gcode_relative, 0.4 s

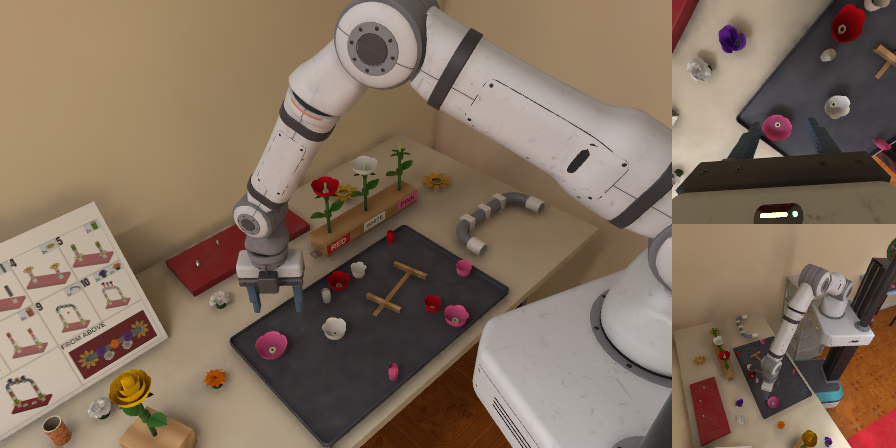R 477 401 816, 1 0 -100, -38 -92 -1, 67. Base. Camera -202 500 1553, 73 -24 -63, -36 -93 -6

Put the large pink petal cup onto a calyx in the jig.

G91 G1 X-20.2 Y23.2 Z-36.0 A-0.5 B0.0 C-3.7 S66.7
